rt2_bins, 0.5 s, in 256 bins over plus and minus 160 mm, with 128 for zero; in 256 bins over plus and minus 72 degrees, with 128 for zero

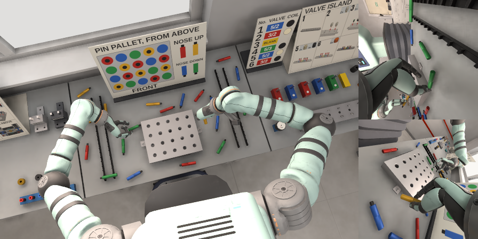R 393 -143 85, 15 -11 -98, -2 99 -12, 2, tips 13 28 104, 13 49 105, 6 37 54. L 431 168 38, 15 -68 -72, 98 20 1, 14, tips 13 -21 104, 13 -58 105, 5 -36 63. Base. Camera 145 22 1088, 25 -6 -97, -24 -97 0

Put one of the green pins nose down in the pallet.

0 116 181 133 123 91 208 255 128 128 128 128 128 128 128 128 128 128 128 128 128 128 128 212 128 128 128 128 128 128 128 128 128 128 128 128
